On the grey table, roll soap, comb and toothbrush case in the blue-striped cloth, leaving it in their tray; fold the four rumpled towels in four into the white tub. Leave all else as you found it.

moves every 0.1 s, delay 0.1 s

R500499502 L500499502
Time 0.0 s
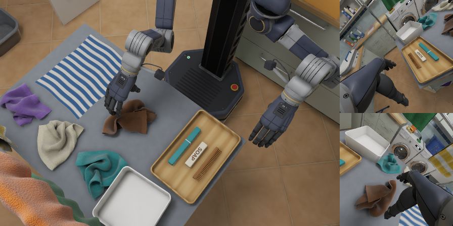C568 R461739356500600500439500421096t515488623i521606624m504606625r487607622l472604602e490745426 L572723329500600500561500579096t515512623i521394624m504394625r487393622l472396602e638723379

B503496500
B510486500
B518473500
B525462500
B530456500
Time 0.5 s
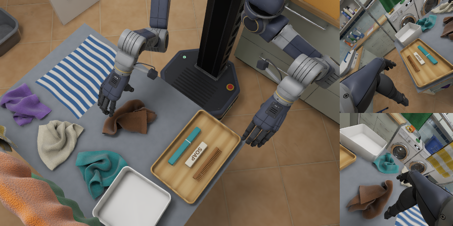C568 R452739356499600500439500421096t515488623i521606624m504606625r487607622l472604602e483745426 L564723329499600500561500579096t515512623i521394624m504394625r487393622l472396602e631723379

R498500501 B531455501
B528459501
B522468500
B513481500
hold
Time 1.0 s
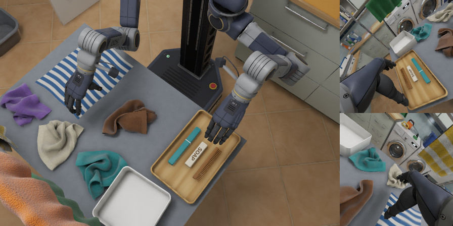C568 R425739358500600500439501421096t515488623i521606624m504606625r487607622l472604602e456745428 L536723331500600500561500579096t515512623i521394624m504394625r487393622l472396602e604723381

hold
L504500500
hold
hold
hold
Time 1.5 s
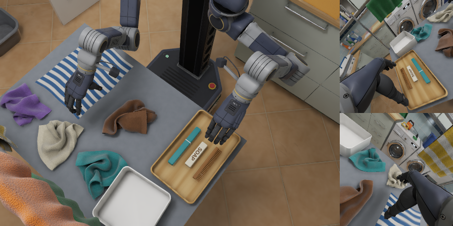C568 R426739357500600500439500421096t515488623i521606624m504606625r487607622l472604602e454745428 L537723331500600500561500579096t515512623i521394624m504394625r487393622l472396602e603723381

hold
hold
hold
hold
R499499502 L499498502
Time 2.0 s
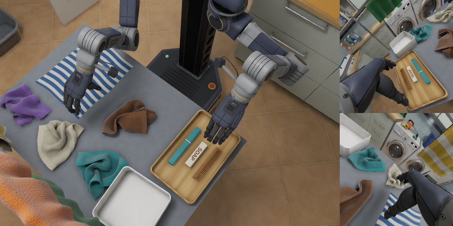C568 R425739357500600500439500421096t515488623i521606624m504606625r487607622l472604602e454745428 L537723331500600500561500579096t515512623i521394624m504394625r487393622l472396602e602723381

R499493502e500493500 L499493502e499494499
R500484501e500484500 L500484501e499485499
R500477501e500478499 L500477501e499478499
R500474502e499476498 L500474502e499476498
R500475502e499477498 L500475502e499477498
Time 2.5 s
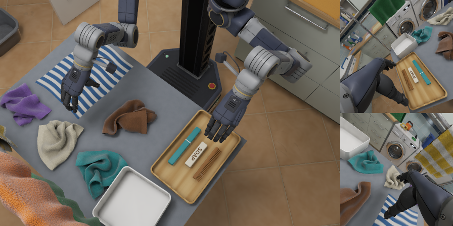C568 R425731357500600500439500421096t515488623i521606624m504606625r487607622l472604602e454739428 L537716331500600500561500579096t515512623i521394624m504394625r487393622l472396602e602717381

R500480501e500480499 L500479501e499480499
R500483501e500482500 L500482501e499483500
R500485502e500484502 L500485502e500485501
R500491502e501489502 L500491502e500490502
hold
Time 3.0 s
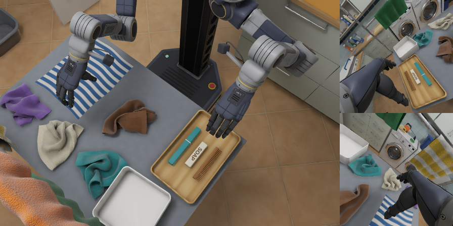C568 R425721357500600500439500421096t515488623i521606624m504606625r487607622l472604602e454729428 L537706331500600500561500579096t515512623i521394624m504394625r487393622l472396602e602707381

hold
hold
hold
R496500510t500502501i500498501m500498500r500498500l500498501 L498502501500496500500t500498501i500502501m500502500r500503500l500502501
R491501519500499500500t500510501i500490501m500489500r500489500l500492504 L496506500500492500500t500496501i500505501m500505500r500505500l500503502
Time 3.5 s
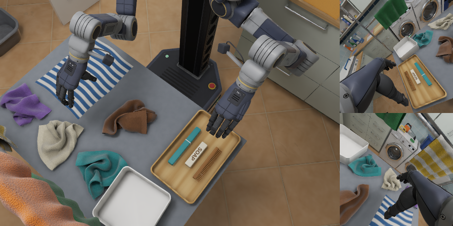C568 R425722358500600500439500421096t515488623i521606624m504606625r487607622l472604602e454728428 L537706331500600500560500580096t515512623i521394624m504394625r487393622l472396602e603706381

R487502527t500511501i500489501m500488500r500488500l500492504 L494509500499489500500t500496501m500505500r500505500
R485502532500498500500t500513500i500488500m500488500r500489500 L493511499499486500500t500495501i500504500m500505500r500504500
R483503535500498500500t500512500i500489500m500488500r500488500l501494503 L493513498500485500500t500491502i500504501m500501500l500503501
R483503536500498500500t500513500i500489500m500488500r500488500l501487503 L493514498500484500500t500498500i500501500m500502500l500502501
R483503536t500507500i500490500m500489500r500489500l500489502 L493515498500483500500t500493501i500504501m500502500
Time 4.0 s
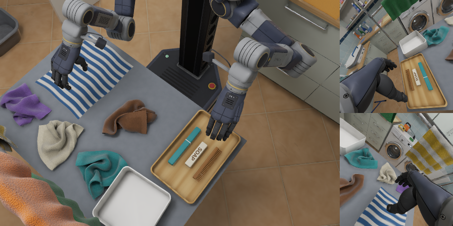C568 R417723373500600500441500419067t515506624i521587626m504588625r488588622l472593608e451735433 L534712329500600500539500592087t515503625i521402626m504400625r488400622l472401605e601707380

R483503536500498500500t500505500i500496500m500495500r500495500l500493501 L493514498500484500500t500503499i500499500m500501500l500498499e495498494
R483503536m500499500r500497500l500497500 L493514498500484500500l500501500
R482503537501498499500t501514498i500494499m500497499 L493514499499484499500l500501500
R482503536t500502500i500498500m500499500e498505506 L492514499499484499500l501502501
R482503536500498500500t500513498i500492499m500495499e516499495 L492514498500484500500l501502501
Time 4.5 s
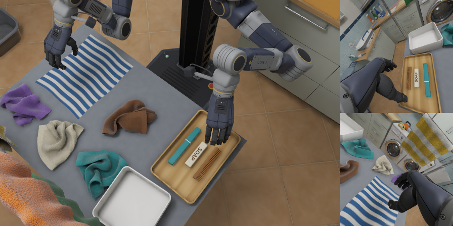C568 R408725393500600500444500417045t516519624i521578625m504579625r488580622l473582609e445741439 L530721327500600500509500600089t515505624i521401626m504401625r488400622l472401605e598707377

R484503536t499495501i500502500m500500501e526492486 L493514498500483500500e490493490
R484503536501498500500m500501500e524486482 L494514498500483500500l500500501e492486490
R483503536501498500500e517481482 L494514498500484500500e491483490
R482503537m500501500e511479483 L492514498500484500500l500498499e489484489
R482503537500498501500e505476484 L492513498499484500500e487484488
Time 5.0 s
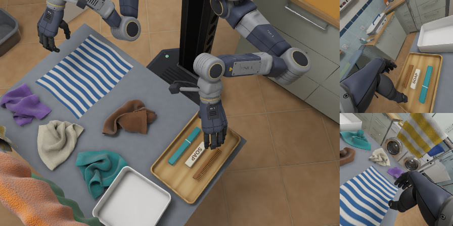C568 R398727412500600500447500415049t515515624i521579625m504579625r488580622l473582609e455736433 L526729325500600501478499598089t515505624i521401626m504401625r488400622l473403606e593703371

R483503536e499474484 L493514498499484500500e485485489
R483503536501498500500e492473486 L493514498500484500500l499498499e483487488
R483503536501498500500e486471488 L493514498500483500500e481487487
R483504536501498500500e483470490 L492514498500483500500e480488488
R483504537501498500500e479471493 L493514498500484500500e480490489
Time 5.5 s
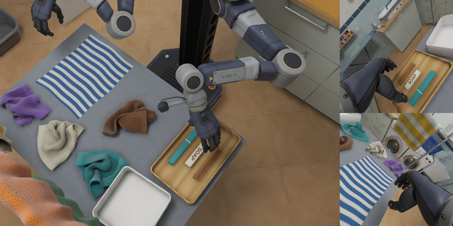C568 R389729431500600500450500413050t515515625i521579625m504579625r488580622l473582609e453722425 L522737323500600500449500586089t515505624i521401626m504401625r488400622l473403606e585695365

R482503537e474471497 L493514498500484500500e479490490
R482503537500498501500e471474501 L493515499500484500500e478491491
R482505538e468476505 L493520499500485500500e478492491
R483507538500498500500e467479508 L494526498500487500500e479493492
R487509533e473483508 L496532499500492500500e483498495
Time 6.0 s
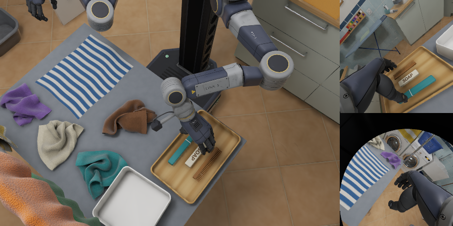C568 R379732450500600500453500412050t515515625i521579625m504579625r488580622l473582609e438706424 L518748322500600500426500567089t515505624i521401626m504401625r488400622l473403606e574690360

R491510526e480487508 L498533500500496500500e490508497
R495509519e487491506 L500529501e495513497
R497506513e493492502 L501522501
L501511501
hold
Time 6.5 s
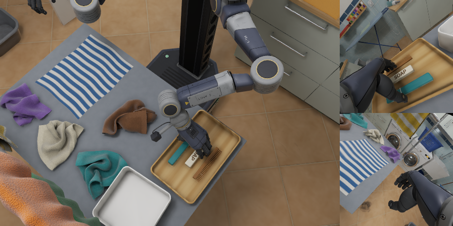C568 R375737461500600500454500411050t515515625i521579625m504579625r488580622l473582609e427699428 L518763321500600501422500562089t515505624i521401626m504401625r488400622l473403606e570693358

R500499501 L500499501
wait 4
R500499502 L501498502
hold
hold
hold
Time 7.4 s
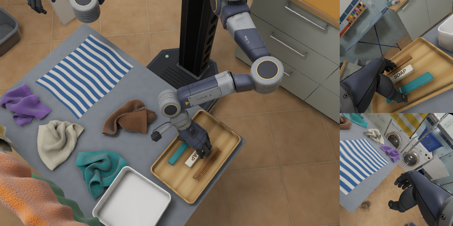C568 R375736462500600500454500411050t515515625i521579625m504579625r488580622l473582609e427699428 L518763322500600500422500563089t515505624i521401626m504401625r488400622l473403606e570694358

L501505499499500500500
L501511498
R501500501 L501514499
L501513500
L501512501
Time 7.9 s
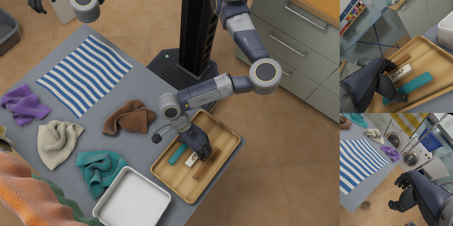C568 R375736462500600500454500411050t515515625i521579625m504579625r488580622l473582609e427699428 L518768321500600500422500563089t515505624i521401626m504401625r488400622l473403606e570696358

L500510501
L500506501
hold
hold
hold
Lt500491500i500507500m500508500r500508500l500508503
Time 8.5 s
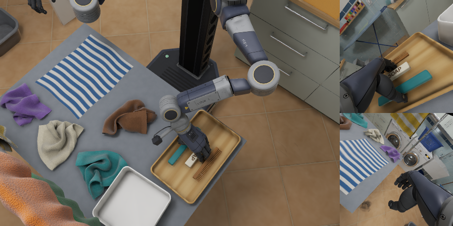C568 R375736462500600500454500411050t515515625i521579625m504579625r488580622l473582609e427699428 L518771321500600500422500563089t515505624i521401626m504401625r488400622l473403606e569699358

Lt500488500i500510500m500512500r500512500l500512503
Lt500489500i500509499m500512500r500512500l500513502
Lt500489500i500509499m500512500r500512500l499509500
Lt500489500i500510500m500512500r500512500
Lt500490500i500512500m500512500r500512500l500507499
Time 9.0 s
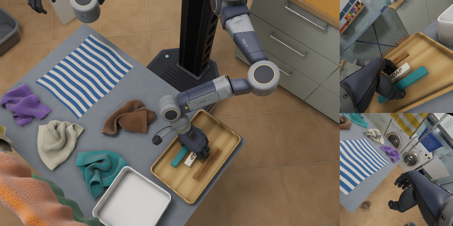C568 R375736462500600500454500411050t515515625i521579625m504579625r488580622l473582609e427699428 L518771321500600500422500563059t515490625i521415625m504417625r488417622l473421610e569699358

Lt500490500i500512500m500511500r500511500l500502499
Lt500501500i500504500m500501500r500504500l500502500
Lt500496499i500499500m500499499
Lt500489498i500501499m500500499
Lt500484498i500504499m500503499r500501500
Lt500487498i500506499
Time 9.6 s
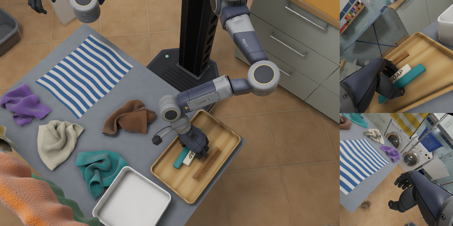C568 R375736462500600500454500411050t515515625i521579625m504579625r488580622l473582609e427699428 L518771321500600500422500563047t516485624i521422625m504424625r488426622l472425610e569699358

Lt500486498i500509499m500507499l500503500
Lr500503499
hold
Lt499485498i500508499
Lt499485498m500505499r500502500
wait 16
Lt499485498
hold
hold
hold
hold
hold
hold
hold
Lr501503499
hold
hold
Lr500502500
hold
hold
hold
hold
hold
hold
hold
Li499507499
hold
hold
hold
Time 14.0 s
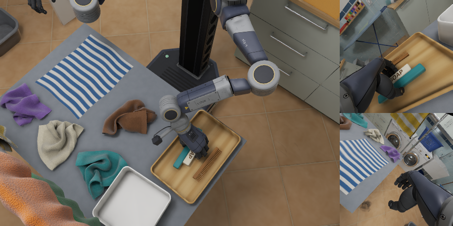C568 R375736462500600500454500411050t515515625i521579625m504579625r488580622l473582609e427699428 L518771321500600500422500563045t515484624i520423625m504425626r487426622l472428610e569699358

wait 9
Lr500503499
hold
Lm501506499
Lr500502500
hold
Li501507499
hold
hold
R500500502501500500500
R499499502502501500500
R498499503503501500500e502506499
R497499504505501500500e501510501 Le499497500
R496498505506502500500e502513501
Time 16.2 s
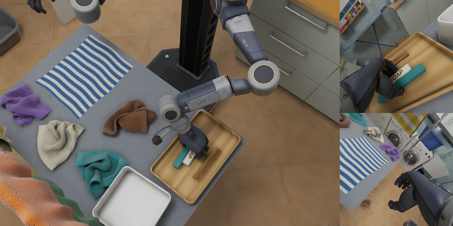C568 R374736462500600503453502412050t515515625i521579625m504579625r488580622l473582609e427700428 L518771321500600500422500563045t515484624i521423625m504425626r487426622l472428610e569699358

R495497504508502500500e503514501
R495497504509502500500e503515501 Lr501503499
R494497504510502501500e504516501
R494496504511503501500e504518502
R493495503513503502500e504520504 Lr500502499
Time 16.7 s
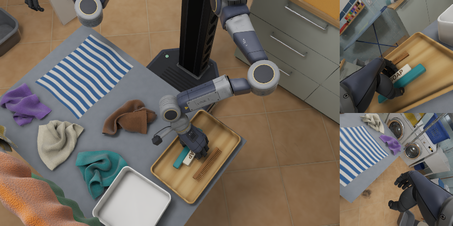C568 R371735465500598518450516415050t515515625i521579625m504579625r488580622l473582609e428708429 L518771321500600500422500563045t515484625i521423625m504425626r488426622l472428610e569698358

R492494501514503503500e505523505
R493494499515504503500e507527506 Lt500484497
R494494496516504504500e508527507 Lr500501500
R494495494517503505500e508527509 Li499506499
R494495491517503506500e507528511 Lt500485498
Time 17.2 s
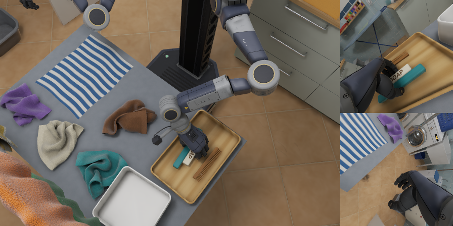C568 R367732465497590544443535426050t515515625i521579625m504579625r488580622l473582609e431721432 L518771321500600500422500563045t515484624i521423625m504425626r488426621l472428610e569698358

R495496486518503508500e509529512 Lm500506498r500502500
R497498482518502509500e510529514 Lt501485498
R500499479518501510500e510529516
R502502476518500512500e510529518
R504505473517498513500e511528520 Lt500485498
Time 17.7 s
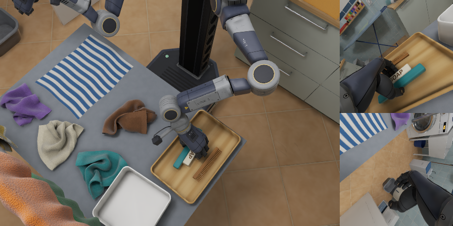C568 R365729457488568572433548443050t515515625i521579625m504579625r488580622l473582609e436736439 L518771321500600500422500563045t515484624i521423625m504425625r488426622l472428610e569698358

R506508470515496514500e509526522
R507509471513495515500e506524524
R505510473508494515500e502521525
R502509477503492514500e496516526
R499507482498490511500e490513527
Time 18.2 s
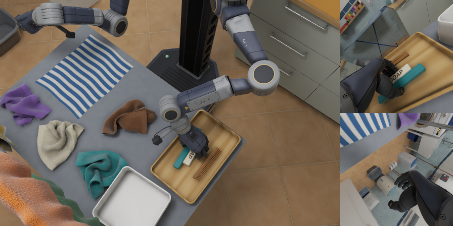C568 R367732441467541585424541450050t515515625i521579625m504579625r488580622l473582609e440750452 L518771321500600500422500563045t516484624i521423625m504425625r488426622l472428610e569698358

R495504487492489509500e485509527
R493501490489488507500e481506528
R494499492487487504500e479504530
R497499493487485502500e480503531
R502501493488485500500e483502532
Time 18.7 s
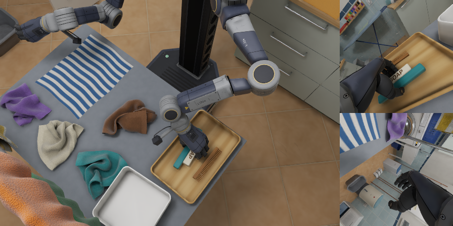C568 R364734433444545569431521431050t515515625i521579625m504579625r488580622l473582609e431755467 L518771321500600500422500563045t516484624i521423625m504425625r488426622l472428610e569698358

R508505492489485498500e486501532
R515509492490484496500e489501533
R520512492491484494500e492501533
R524515494491484492500e494500532 Li500507500
R526517496492486489500e495499531
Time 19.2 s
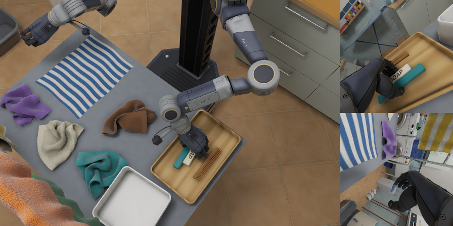C568 R369739427430559540456508411050t515515625i521579625m504579625r488580622l473582609e425756485 L518771321500600500422500563045t516484624i521423625m504425625r488426622l472428610e569698358

R524518500493488487500e495497529
R518517505494492485500e494495529 Li500507499r500502499
R510515511494495483500e493492528
R503512517495499483500e491490527 Lt499485498
R496509521496502484500e491489526 Lr500501500
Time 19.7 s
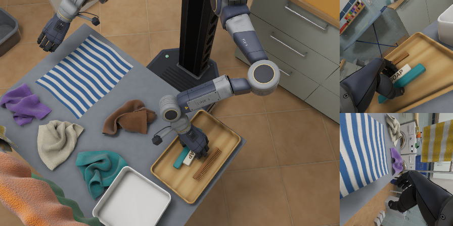C568 R380749426441579518475504403050t515515625i521579625m504579625r488580622l473582609e422754502 L518771321500600500422500563045t515484624i521423626m504425625r488426621l472428610e569698358

R492506523496504484500e491488525
R490503524495505484500e492487525
R489499525495505486500e493486524
R489496525495506487500e494486522 Lt500484497
R490495524495506488500e496487520
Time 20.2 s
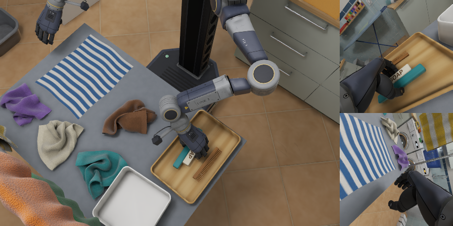C568 R377752438468594514470504405050t515515625i521579625m504579625r488580622l473582609e418748516 L518771321500600500422500563045t515484624i521423626m504425625r488426621l472428610e569698358

R491493523495506489500e497487519
R492492522495506490500e498487518 Lt501485498
R494491520495506491500e499489516 L501500501
R496491518496505492500e500490514
R497491516496504494500e500491512
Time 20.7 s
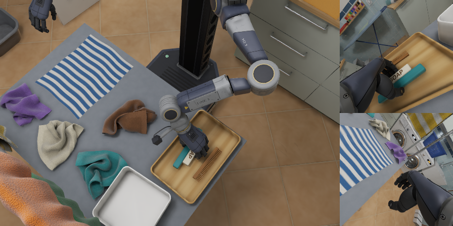C568 R373749450489599507460502408050t515515625i521579625m504579625r488580622l473582609e417741527 L518771321500600500422500563045t515484624i521423626m504425625r488426621l472428610e569698358

R497492513496504495500e500492511
R498493511497503495500e500493509
R498494509498502496500e500494507
R499496507498502498500e501496505
R500497504499501499500
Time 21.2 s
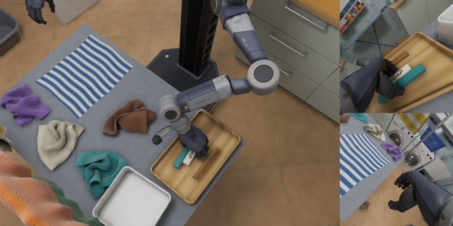C568 R372745456499600501454501411050t515515625i521579625m504579625r488580622l473582609e418737532 L518771321500600500422500563045t515484624i521423626m504425625r488426621l472428610e569698358

R501498502
R501499501
hold
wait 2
L501494501
L501488500
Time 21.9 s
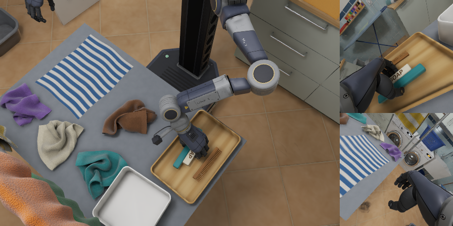C568 R372744457500600501454500411050t515515625i521579625m504579625r488580622l473582609e418737533 L518771321500600500422500563045t515484624i521423626m504425625r488426621l472428610e569698358

L501482500
L501480501500501501500
L501486501
L501495501500500500500
hold
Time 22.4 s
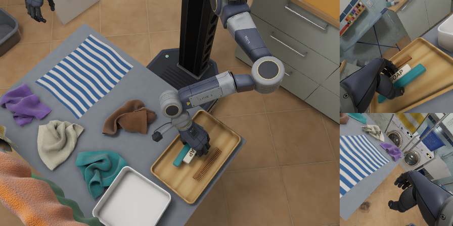C568 R372744457500600500454500411050t515515625i521579625m504579625r488580622l473582609e418737533 L518764321499600500423500563045t515484624i521423626m504425625r488426621l472428610e571695358

hold
hold
L501490501e498491499
L500480501
L499476502500501500500
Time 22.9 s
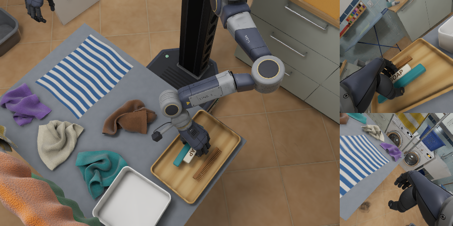C568 R372744457500600501454500411050t515515625i521579625m504579625r488580622l473582609e418737533 L518761321500600500422500563045t515484624i521423626m504425625r488426621l472428610e570693358

L498478503500502500500
L494480506500503500500
L490481510500505500500
L482485518500508500500e492490498
L475489524500511500500e486484497
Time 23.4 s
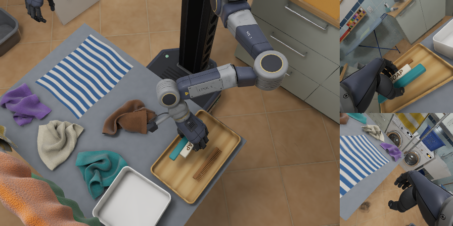C568 R372744457500600501454500411050t515515625i521579625m504579625r488580622l473582609e418737533 L514750324500600500427500568045t515484624i521423626m504425625r488426621l472428610e570688358

L471492528500514500500e482481497
L469494530500515500500e479486497
L469495531501515500500e479495496
L469494530501515501500e479500496
L469495530500515501500e476498497
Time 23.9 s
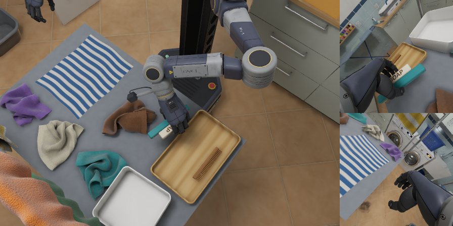C568 R372744457500600501454500411050t515515625i521579625m504579625r488580622l473582609e418737533 L497746340500600500447500585045t515484624i521423626m504425625r488426621l472428610e561681357

L469495530500515500500e472489499
L469494530500515500500e471483501
L469495531500515500500t500485498e469488502
L469495531500515500500e469496502
L469495530501515501500m500505499e472501502
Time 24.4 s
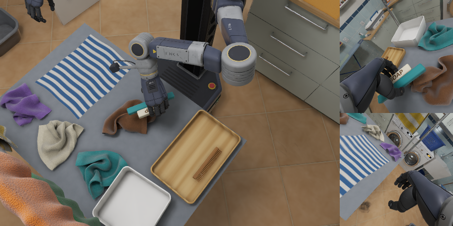C568 R372745457500600500454500411050t515515625i521579625m504579625r488580622l473582609e418737533 L480744356500600500473500596045t515484624i521423626m504425625r488426621l472428610e546676356

L469495529501515501500e471500504
L469497530500515500500e469500505
L469498530500515500500e469502506
L469501530500515500500e470503507
L469502530500516501500e470504509
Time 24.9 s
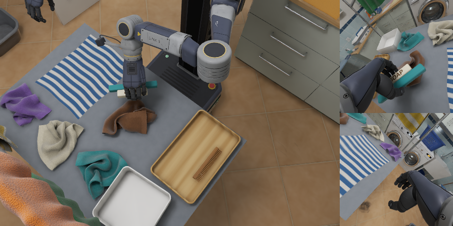C568 R372744457500600501454500411050t515515625i521579625m504579625r488580622l473582609e418737533 L462743372500600500502500600045t515484624i521423626m504425625r488426621l472428610e529676358

L469503530500516501500e471504510
L469504530501516501500e472505511
L470505530500516500500e473504512
L470504530500515500500e473505513
L469504530500515501500e475512512
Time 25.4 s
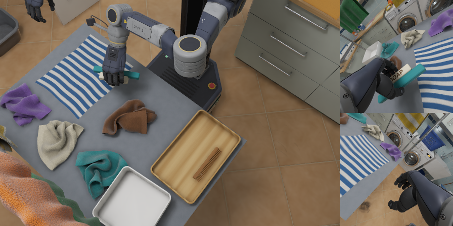C568 R372745457500600501454500411050t515515625i521579625m504579625r488580622l473582609e418737533 L444745388500600500531500595045t515484624i521423626m504425625r488426621l472428610e513678364

L469504530500516501500
L470504530500516501500
L470503530500516501500
L470504529500515500500e479504517
L472507527501514500500e480504518
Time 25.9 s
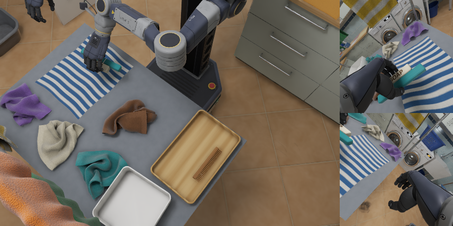C568 R372745457500600501454500411050t515515625i521579625m504579625r488580622l473582609e418737533 L426748405500600500558500581045t515484624i521423626m504425625r488426621l472428610e499683372

L476511524501513501500
L483517518500509501500
L490521511500506501500
L496524505
L500525501e497513502
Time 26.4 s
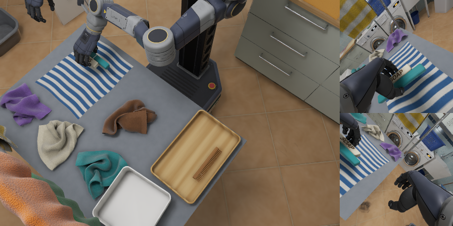C568 R372745457500600501454500411050t515515625i521579625m504579625r488580622l473582609e418737533 L415757415500600501572499570045t515484624i521423626m504425625r488426621l472428610e491688379

L502524500e497509503
L502520500e497509503
L501511500e499507502
L501502500e500502500
Le501501499
